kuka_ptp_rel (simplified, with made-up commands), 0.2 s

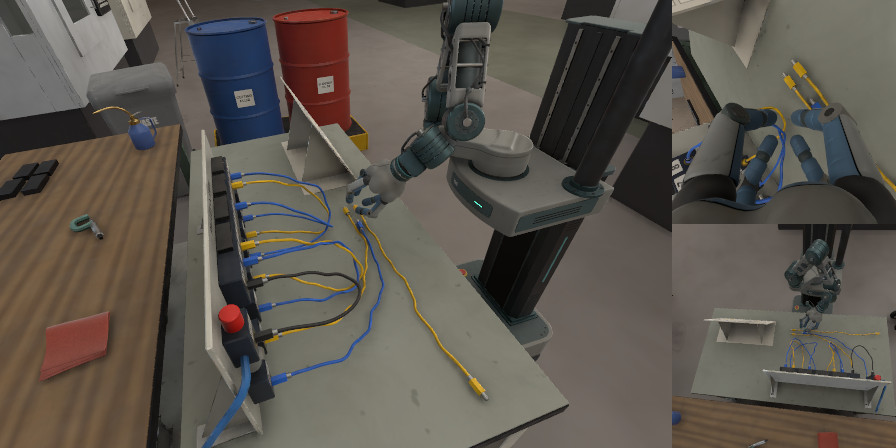R joints 46 -111 23 135 46 30 -45, 461 -28 102, 47 -48 -74, 15 87 -47, 33, tips 0 -26 158, 26 0 157, 0 26 157, -26 0 157. Torso joints 589. Base. Camera 693 653 632, -18 -74 -65, -96 28 -6

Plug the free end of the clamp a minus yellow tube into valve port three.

PTP_REL {A1 -0.39, A2 2.59, A3 0.74, A4 -2.20, A5 0.21, A6 2.83, A7 0.46}
GRIP(33.0)
